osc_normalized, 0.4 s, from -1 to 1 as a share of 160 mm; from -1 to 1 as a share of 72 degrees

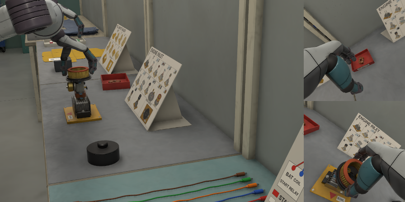R 592 -84 208, 0 0 -100, 100 -3 0, 96, tips 21 -1 153, 34 116 155, 9 116 154. L 615 337 305, 0 0 -100, -100 5 0, 80, tips 21 -8 153, 34 -108 155, 9 -108 154. Base. Camera 382 -1827 628, 28 91 -31, 95 -31 -3

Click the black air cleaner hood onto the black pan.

[-0.001, -0.053, 0.250, 0.000, 0.000, 0.000, -0.60, -0.001, 0.013, 0.000, 0.000, 0.000, 0.000, 0.000, -0.007, 0.000, 0.000, 0.000, 0.000, 0.000, 0.000, 0.000, -0.34, 0.000, 0.000, 0.000, 0.000, 0.000, 0.000, 0.000, 0.000, 0.000, 0.000, 0.000, 0.000]
